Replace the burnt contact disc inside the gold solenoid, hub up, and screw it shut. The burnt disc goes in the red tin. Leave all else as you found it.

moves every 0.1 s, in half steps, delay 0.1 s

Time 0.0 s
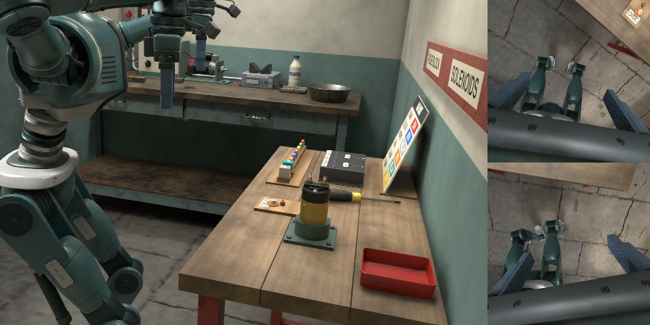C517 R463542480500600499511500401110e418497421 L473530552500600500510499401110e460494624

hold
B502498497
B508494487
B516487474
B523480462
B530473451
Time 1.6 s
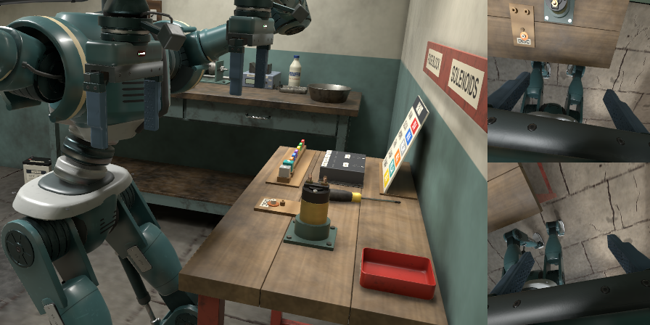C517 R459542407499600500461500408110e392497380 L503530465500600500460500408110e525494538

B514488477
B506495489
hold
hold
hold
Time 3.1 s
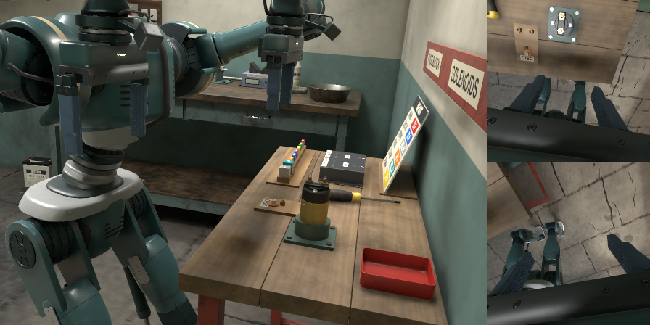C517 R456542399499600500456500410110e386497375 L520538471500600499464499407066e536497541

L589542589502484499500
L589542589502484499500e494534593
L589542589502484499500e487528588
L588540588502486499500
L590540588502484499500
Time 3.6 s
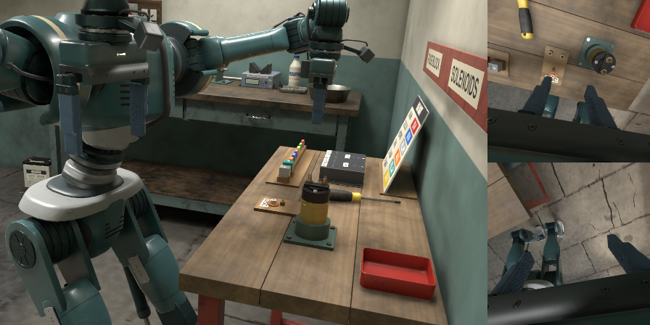C517 R456542399500600500456500410110e386497375 L543549495500600500478500402050e536507566

L588540588500484500500
L588546588500484500500
L581560580502486499500
L571578569502488499500
L551600550501492497500
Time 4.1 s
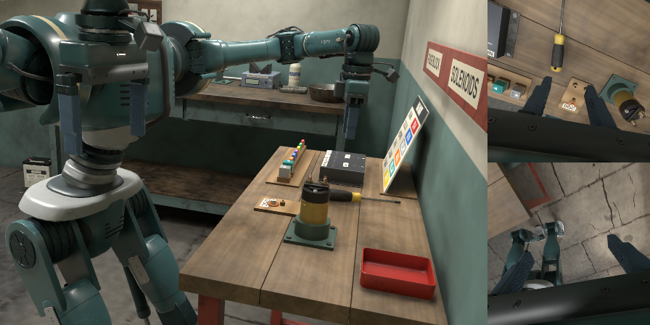C517 R456542399499600500456500410110e386497375 L566562517499600500492500400050e531516582

L530612532499494498500
L512608514
L502592504
L499568498
L499542498
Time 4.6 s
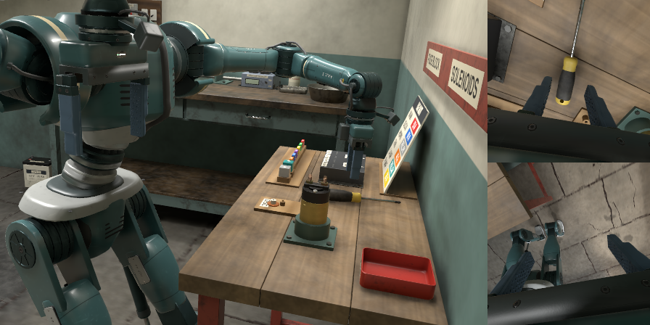C517 R456542399499600500456500410110e386497375 L571588523500600500495500400050e530526585

L500522500
hold
hold
L499498498
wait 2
L502502499
L504506500
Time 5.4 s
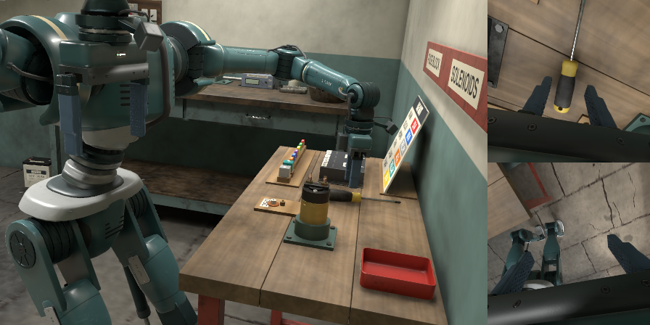C517 R456542399499600500456500410110e386497375 L571592523500600500496500400050e530528585

L505510502
L505510502500498500500
L505510502
L505510502
L505510502502498499500
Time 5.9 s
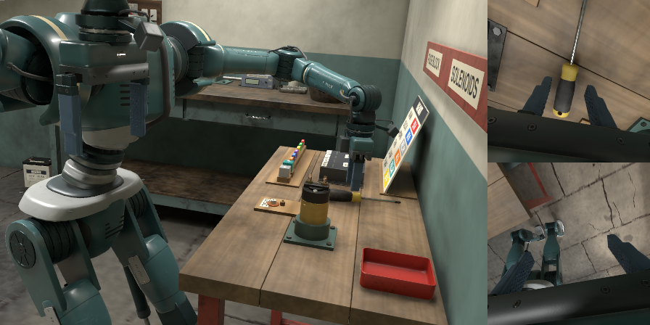C517 R456542399499600500456500410110e386497375 L573594523500600500496500400050e530528584

L507508501
L506508499500498500500
L504510500
L503510501
L503510501
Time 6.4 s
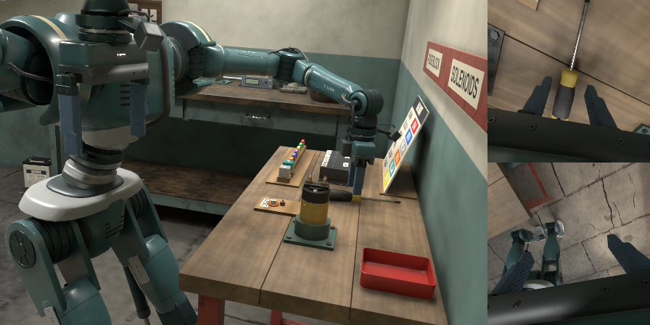C517 R456542399499600500456500410110e386497375 L574596523500600500498500400050e531529583

L502510499
L500510500
L500510500
L500510500
L500510500
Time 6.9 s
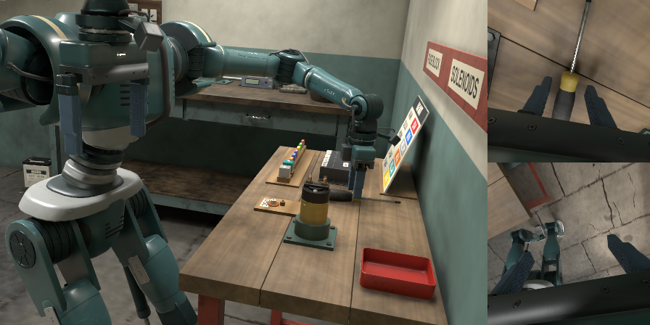C517 R456542399499600500456500410110e386497375 L575599523500600500498500400050e531530583

L500510500
L500512500
L500512500
L500510500
L500508500
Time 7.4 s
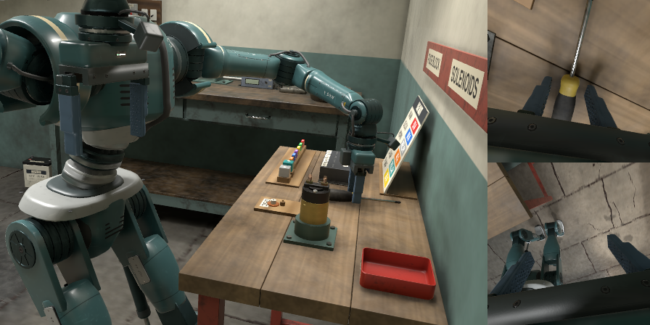C517 R456542399499600500456500410110e386497375 L575602523500600500498500400050e531531583

L500506500
L500506500
L500506500
L500506500
L500506500
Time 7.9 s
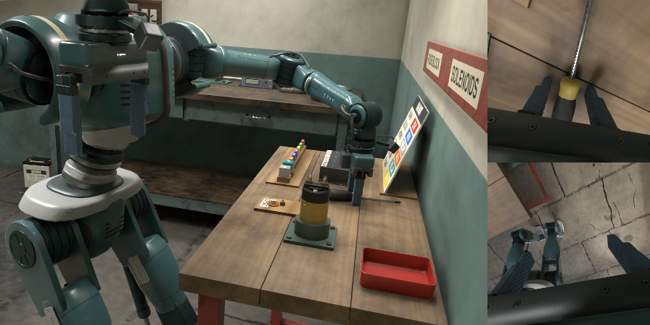C517 R456542399499600500456500410110e386497375 L575604523500600500498500400050e531532582

L500508500
L500500500
hold
hold
hold
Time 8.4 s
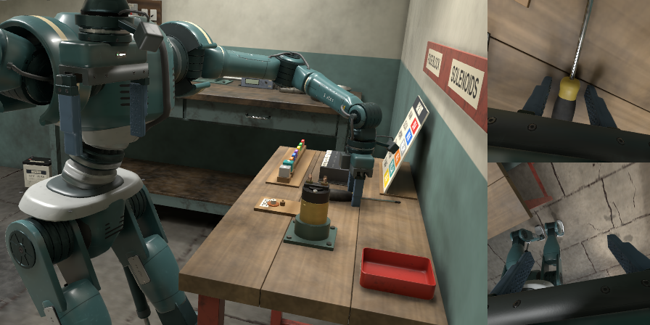C517 R456542399499600500456500410110e386497375 L575604523500600500498500400050e531532582

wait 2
L499500503
L499498503500500500460
L501498502500500500460
L502498499500500500460
L499500498500500500460
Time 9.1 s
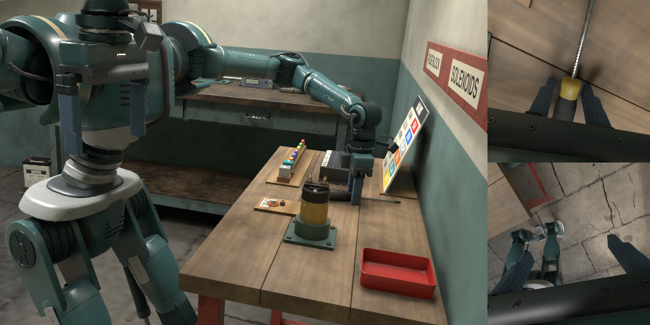C517 R456542399499600500456500410110e386497375 L575604523500600500498500400035e531532583

hold
L500500500
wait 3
R501500497502502499500
R502498495504504495500
R504496491508506494500e490516498
